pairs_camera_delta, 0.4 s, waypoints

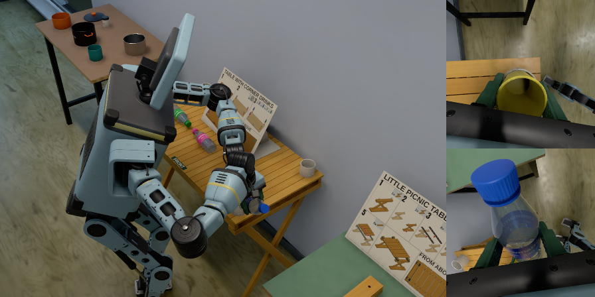R 106 201 1724, 23 75 61, -82 49 -30, 56. L 67 205 2014, 10 92 38, -94 22 -27, 56. Base. Camera 2251, -1 -77 -63

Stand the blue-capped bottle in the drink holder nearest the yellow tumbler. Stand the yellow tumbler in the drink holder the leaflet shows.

R: position x=+0 y=-1 z=-1 rotation rx=+0.5 ry=+0.1 rz=+0.3 grip=-10 | L: position x=+0 y=+0 z=+1 rotation rx=-0.1 ry=+0.0 rz=-0.1 grip=+25 | base forward=+0 left=+0 turn_left=+0.0
